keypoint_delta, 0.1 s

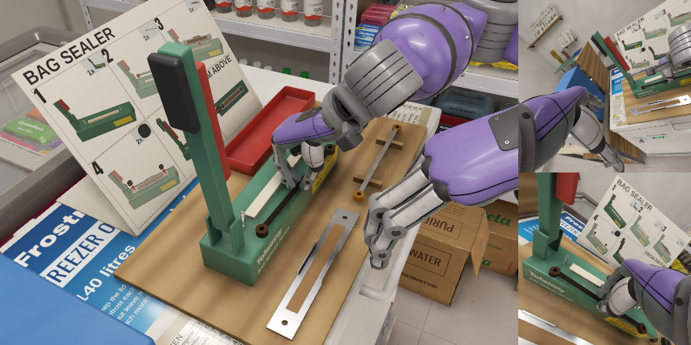R 33 469 517, 0 100 0, -84 0 54, 3, tips 15 36 124, 23 54 126, 7 54 126, -10 41 58. L 139 283 238, 0 100 0, 99 0 -13, 96, tips 15 12 123, 21 -106 124, 4 -106 125, -13 -107 122. Camera 556, -4 66 75, 100 6 0

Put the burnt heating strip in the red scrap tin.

R500482502495500501503500496t501515495i498493497m499493497r500500499 L500500500
